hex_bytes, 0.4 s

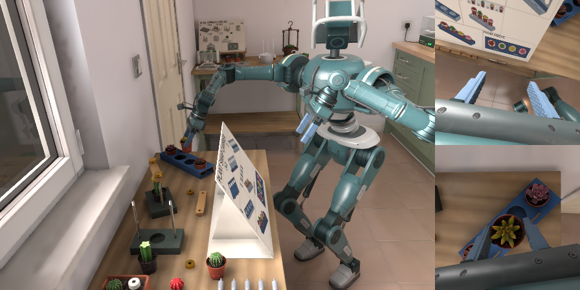R -174 604 1376, -49 87 -10, -20 -1 98, 54. L 259 470 1081, -50 87 2, 4 0 100, 75. Base. Camera 1475, -2 41 91, 100 6 0

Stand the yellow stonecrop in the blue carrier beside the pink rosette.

90E8DC8EC70B7EF99788B800800800800800800511800800800
